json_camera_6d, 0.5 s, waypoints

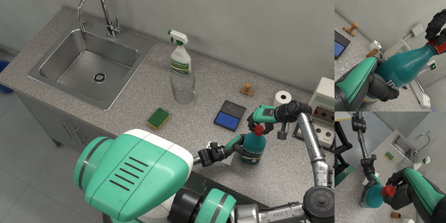R 349 70 1345, 7 53 85, -88 -37 31, 26, tips 16 25 124, 24 65 126, 4 66 126, -12 59 122, -28 60 109. L 379 152 1470, 94 26 -24, -34 82 -46, 56, tips 15 -10 124, 21 -81 125, 4 -81 126, -12 -83 121, -27 -95 107. Camera 1464, -8 -53 -85
{"right": {"position": [0.349, 0.070, 1.345], "rotation": [-0.476, 0.765, -0.434, -0.876, -0.371, 0.307], "gripper": 0.026, "thumb": [0.016, 0.025, 0.124], "index": [0.024, 0.065, 0.126], "middle": [0.004, 0.066, 0.126], "ring": [-0.012, 0.059, 0.122], "little": [-0.028, 0.060, 0.109]}, "left": {"position": [0.379, 0.152, 1.470], "rotation": [-0.078, -0.517, -0.852, -0.345, 0.816, -0.463], "gripper": 0.056, "thumb": [0.015, -0.010, 0.124], "index": [0.021, -0.081, 0.125], "middle": [0.004, -0.081, 0.126], "ring": [-0.012, -0.083, 0.121], "little": [-0.027, -0.095, 0.107]}}

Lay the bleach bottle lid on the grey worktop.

{"right": {"position": [0.349, 0.067, 1.340], "rotation": [-0.403, 0.788, -0.466, -0.913, -0.307, 0.270], "gripper": 0.011, "thumb": [0.018, 0.060, 0.110], "index": [0.020, 0.042, 0.117], "middle": [0.005, 0.050, 0.119], "ring": [-0.012, 0.059, 0.122], "little": [-0.028, 0.060, 0.109]}, "left": {"position": [0.378, 0.151, 1.471], "rotation": [-0.082, -0.519, -0.851, -0.346, 0.816, -0.464], "gripper": 0.041, "thumb": [0.015, -0.053, 0.114], "index": [0.020, -0.057, 0.121], "middle": [0.004, -0.068, 0.123], "ring": [-0.012, -0.075, 0.121], "little": [-0.028, -0.095, 0.107]}}
